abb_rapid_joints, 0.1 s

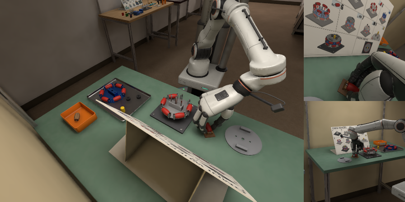R joints -33 25 82 -65 89 72, 650 228 28, 0 0 -100, 59 -81 0, 18, tips 21 47 176, 34 86 178, 9 87 177, -14 57 90, -30 56 81. Torso joints 299. Camera 1068 231 555, -59 -40 -71, -52 85 -5
MoveAbsJ [-33.2,25.3,81.6,-64.8,89.3,71.7], vmax, fine, tool0;
g_MoveTo 18.2;
Set_thumb [21.2,47.2,176.3];
Set_index [33.7,86.0,178.0];
Set_middle [8.6,87.3,177.3];
Set_ring [-13.8,57.1,90.0];
Set_little [-30.1,56.5,80.7];
Set_torso [299.2];

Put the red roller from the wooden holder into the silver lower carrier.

MoveAbsJ [-33.1,25.1,81.1,-65.0,90.0,70.9], vmax, fine, tool0;
g_MoveTo 3.2;
Set_thumb [23.2,63.9,171.4];
Set_index [32.6,77.1,175.1];
Set_middle [8.7,79.4,174.4];
Set_ring [-13.8,57.1,86.0];
Set_little [-29.2,57.5,77.7];
